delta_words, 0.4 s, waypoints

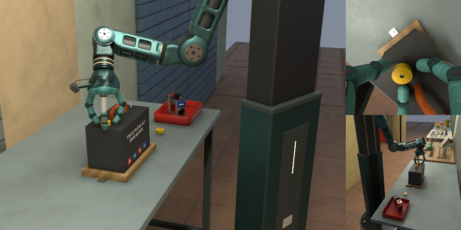R -199 494 1281, 0 100 0, -7 0 100, 45, tips 0 -31 153, 27 15 153, -27 16 153. Base. Camera 1450, 0 35 94, 100 0 0

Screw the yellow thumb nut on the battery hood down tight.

R near 1 tipaway 0 close 3t500503500i497499500m503498500 B500500500
